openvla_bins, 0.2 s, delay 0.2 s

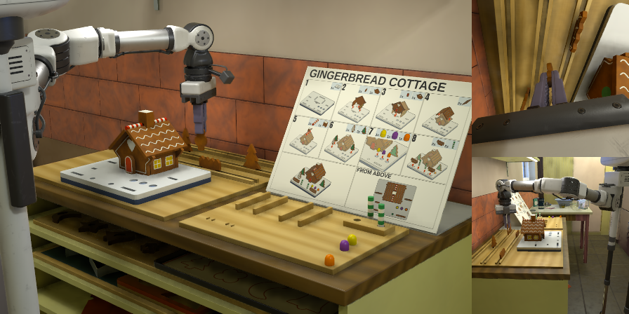R -87 -71 1853, 2 97 26, -34 25 -91, 6. Base. Camera 1360, -2 -97 -26

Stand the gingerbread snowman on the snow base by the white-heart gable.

98 119 141 127 69 112 0 128 128 128
